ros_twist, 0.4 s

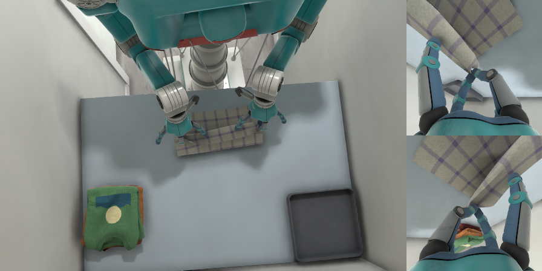R 343 -146 893, 40 0 -92, 92 0 40, 0, tips 0 -1 122, 76 0 122, 0 7 123, -76 0 122. L 341 109 895, 40 0 -92, -92 1 -40, 0, tips 0 3 122, 75 0 122, 0 -5 122, -76 0 122. Base. Camera 482 -100 1932, -13 2 -99, 16 99 0

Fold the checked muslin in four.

right_twist: {linear: {x: -0.071, y: -0.001, z: -0.059}, angular: {x: -0.01, y: 0.20, z: 0.00}}
right_gripper: {position: 0.000}
right_thumb: {thumb_x: 0.000, thumb_y: 0.000, thumb_z: 0.000}
right_index: {index_x: 0.000, index_y: 0.000, index_z: 0.000}
right_middle: {middle_x: 0.000, middle_y: 0.000, middle_z: 0.000}
right_ring: {ring_x: 0.000, ring_y: 0.000, ring_z: 0.000}
left_twist: {linear: {x: -0.074, y: -0.003, z: -0.059}, angular: {x: 0.01, y: 0.19, z: 0.01}}
left_gripper: {position: 0.000}
left_thumb: {thumb_x: 0.000, thumb_y: 0.000, thumb_z: 0.000}
left_index: {index_x: 0.000, index_y: 0.000, index_z: 0.000}
left_middle: {middle_x: 0.000, middle_y: 0.000, middle_z: 0.000}
left_ring: {ring_x: 0.000, ring_y: 0.000, ring_z: 0.000}
cmd_vel: {linear: {x: 0.000, y: 0.000}, angular: {z: 0.000}}
